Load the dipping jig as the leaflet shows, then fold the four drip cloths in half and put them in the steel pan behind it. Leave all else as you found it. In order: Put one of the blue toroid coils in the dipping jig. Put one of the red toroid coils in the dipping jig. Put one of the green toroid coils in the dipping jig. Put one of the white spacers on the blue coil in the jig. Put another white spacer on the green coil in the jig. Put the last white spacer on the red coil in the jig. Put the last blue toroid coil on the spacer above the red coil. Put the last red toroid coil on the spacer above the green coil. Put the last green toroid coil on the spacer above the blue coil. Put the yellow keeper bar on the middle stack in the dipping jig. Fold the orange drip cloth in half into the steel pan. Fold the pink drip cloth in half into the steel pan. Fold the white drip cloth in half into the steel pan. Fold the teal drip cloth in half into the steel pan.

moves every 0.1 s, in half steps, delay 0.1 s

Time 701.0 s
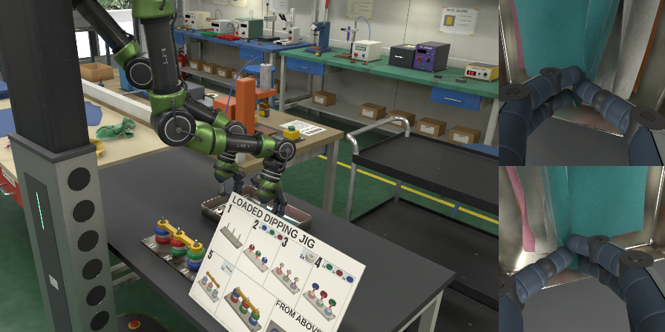C524 R523682565519597518571474566000t500483643i512496644m488503644e450594534 L489683602519596518429526434000t500504644i512492647m488487645e419575604

R520462521506500495500 L515466520505498493500
R522456525507498493500 L517460521507498493500
R520450524508498491500 L518454522508498491500
R518444522510498490500 L517452521508498491500
R517442521510498490500 L515448520510498490500
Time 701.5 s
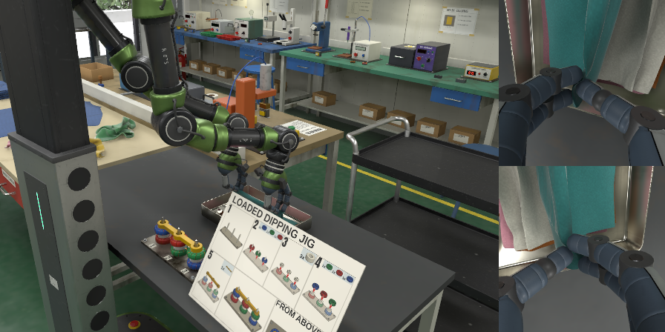C524 R528675569523595522569468565000t500483643i512496644m488503644e451594534 L492677606523595522431532435000t500504644i512492647m488487645e414579605

R515440520510498490500 L512446518510498490500
R514438519510498490500 L509446516510498490500
R509436516510498490500 L504446512510498490500
R503436514510498490500 L500442510511498488500
R495436511511498488500 L493440507512498489500
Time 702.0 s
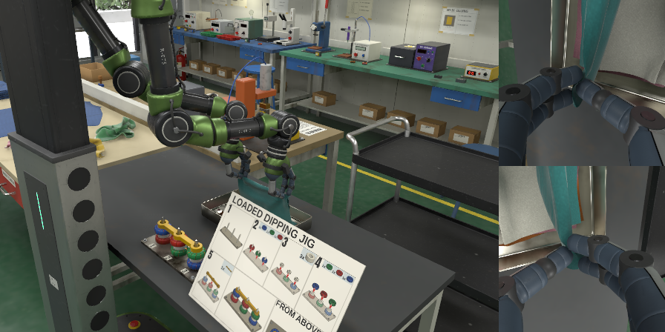C524 R531663574529591529566459564000t500483643i512496644m488503644e448594533 L496666610529591528434540436000t500504644i512492647m488487645e408583605

R486432510511498488500 L485436507512498489500
R480430511511498488500 L477434509512498489500
R476434513511498488500 L472438510511498488500
R475442515510498490500 L469446513510498490500
R471460517507498493500 L470462516507498493500
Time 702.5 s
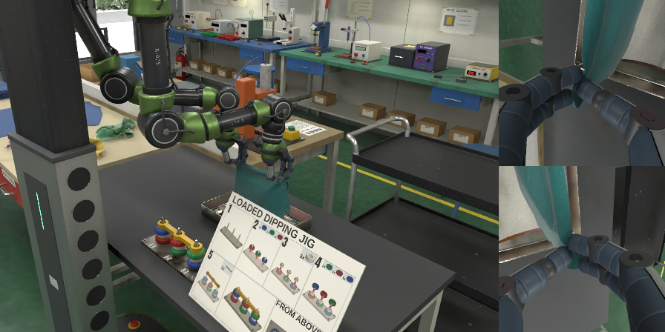C524 R530649576536586536561449561000t500483643i512496644m488503644e442594530 L493653612536586536439551439000t500504644i512492647m488487645e398588604

R469474517 L469476517
R466488518 L468488519
R463492518503500499500 L462494520501500498500
R459496520 L458498522
R454496521 L454498521
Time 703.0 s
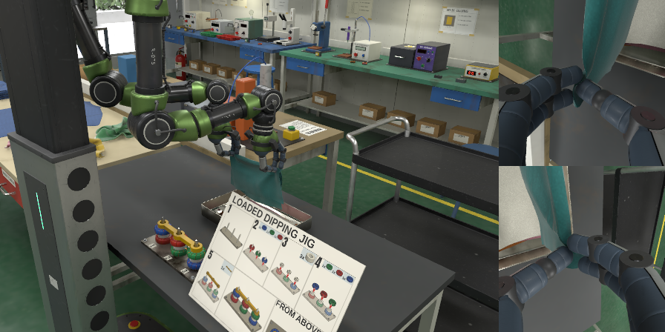C524 R524643580538584539559446560000t500483643i512496644m488503644e437594527 L487648616538584538441554440000t500504644i512492647m488487645e389590605

R449496525 L450496524503500499500
R447496527 L446496526
R445496527 L445498527
R445496527 L443498529
R440496527501500498500 L441498530
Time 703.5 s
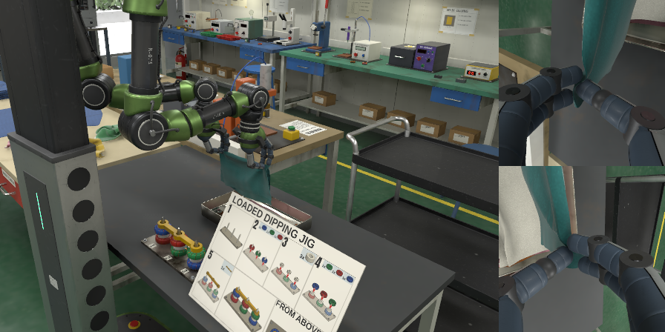C524 R514643585539584539559445559000t500483643i512496644m488503644e433593523 L477647621539583539441555441000t500504644i512492647m488487645e380593605

R439496528 L439498528
R436498529 L437498527
R436498529 L436498529
R435498528 L435498528
R435498528 L433498529
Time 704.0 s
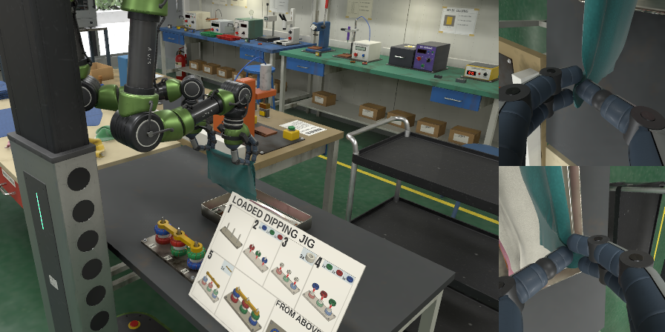C524 R502642591539583539559444559000t500483643i512496644m488503644e431592517 L465647627539583539441555441000t500504644i512492647m488487645e368594605

R435498528 L435498528
R435498528 L435498528
R434498525 L434498525
R435498523 L435500523
R436498522 L435500523
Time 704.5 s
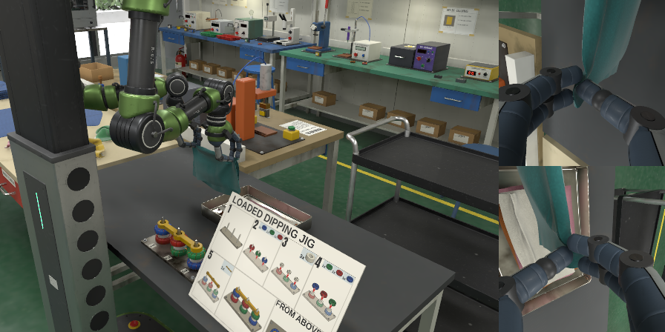C524 R488642597539583539559444559000t500483643i512496644m488503644e433592511 L452647633539583539441555441000t500504644i512492647m488487645e356594603

R436498522 L438500523501500498500
R439498521 L439498521
R440498520 L440498520
R441500518 L440500517
R443500516 L441500515
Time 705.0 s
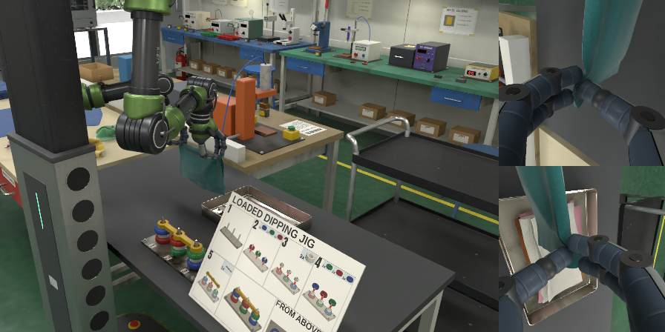C524 R476642602539583539559444559000t500483643i512496644m488503644e437591508 L439647638540583539442556441000t500504644i512492647m488487645e345593599

R441500515 L441500515
R442498513501500498500 L442498513503498499500
R440500512 L442500513
R440500512 L440500512
R439500511 L440500512
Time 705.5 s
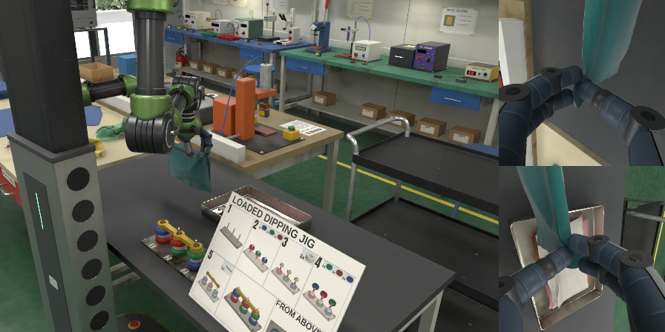C524 R464642605540583540558444559000t500483643i512496644m488503644e442592508 L427647641540583540442556441000t500504644i512492647m488487645e337590593

R439500511502498501500 L439498511
R438500508 L438498508
R440500510 L438498508
R438498508 L439500507
R438498508 L439500507501500498500
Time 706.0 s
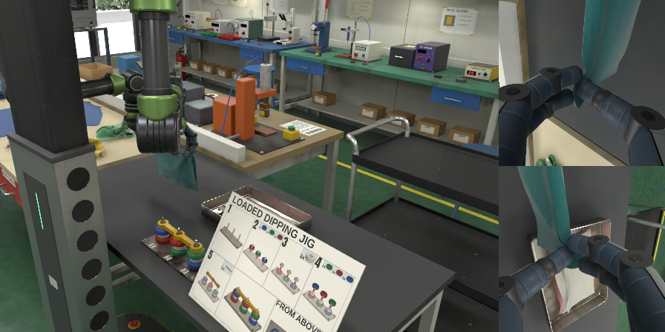C524 R451642608540582540558443559000t500483643i512496644m488503644e447592510 L415647643540583540442556441000t500504644i512492647m488487645e331587584

R439498507500500500500 L439500507
R441500505 L439500507
R446500504 L445500506
R452500503 L452500503502500501500
R462500503502500501500 L462500503
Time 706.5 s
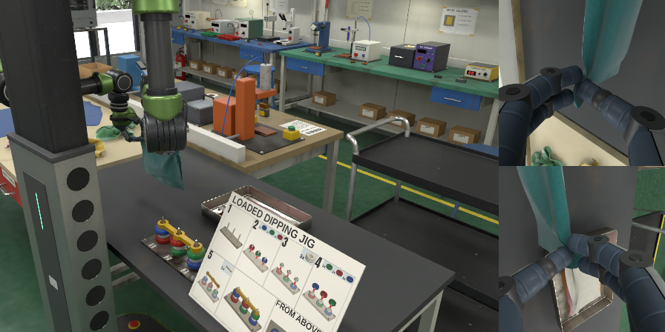C524 R439642609540582540558443559000t500483643i512496644m488503644e449593514 L402647645540582540442557441000t500504644i512492647m488487645e330582572

R472500502 L472498502
hold
L493498500
hold
hold
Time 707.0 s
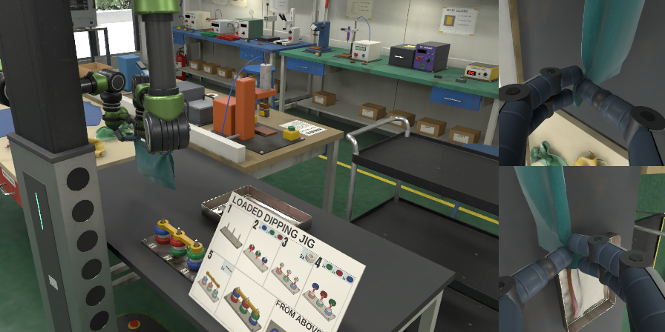C524 R433642610540582541558443558000t500483643i512496644m488503644e450593516 L397647646540582541442557442000t500504644i512492647m488487645e332581566

hold
hold
hold
R501500498 L501502498
hold
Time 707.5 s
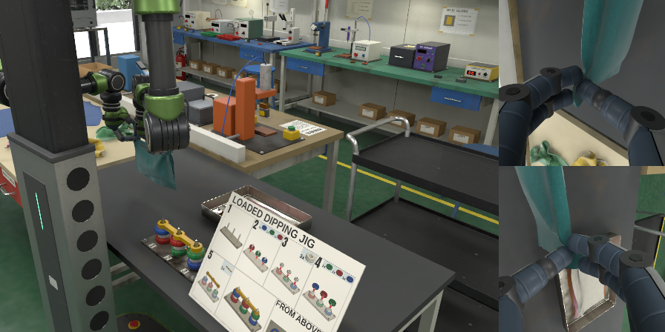C524 R433642610540582541558443558000t500483643i512496644m488503644e450593516 L396647645540582541442557442000t500504644i512492647m488487645e332580566

hold
R501500498
hold
hold
hold
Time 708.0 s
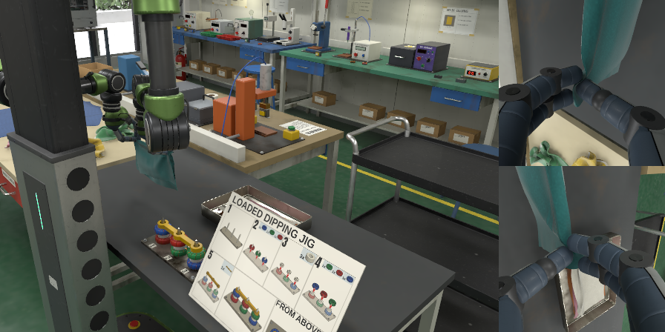C524 R433642610540582541558443558000t500483643i512496644m488503644e450593516 L397647645540582541442557442000t500504644i512492647m488487645e331580566

R500500500 L500500500
R500508500e499508502 L500508500e503508499
R500522500e499524502 L500522500e503524499
R500542500e500540500 L500540500e503540499
R501554498e500550500 L500554500e503550499
R501558498e500554500 L500558500e501554498
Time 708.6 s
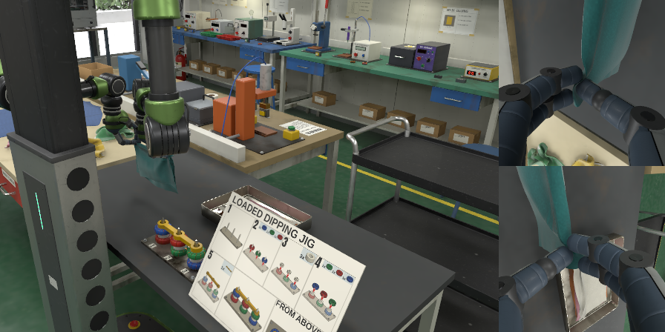C524 R433647610540582541558443558000t500483643i512496644m488503644e450596516 L397651645540582541442557442000t500504644i512492647m488487645e332583566

R501550498e500554500 L500550500e501554498
R500534500e499542502 L501534498e501540498
hold
hold
hold
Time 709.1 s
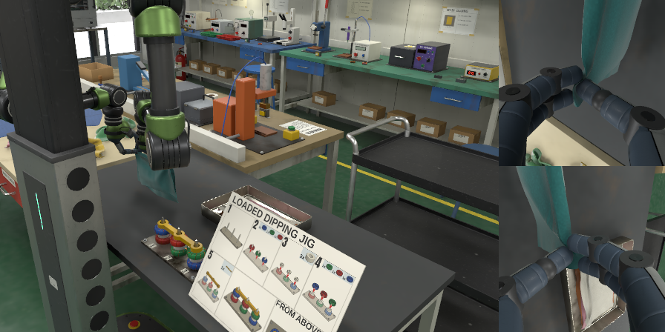C524 R433655610540582541558443558000t500483643i512496644m488503644e450606516 L397659646540582541442557442000t500504644i512492647m488487645e332593566

hold
L500500500
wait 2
R501502498 L502502501
R503504502498498499500 L503504502498500499500
R507508505497498501500 L508508506497500501500
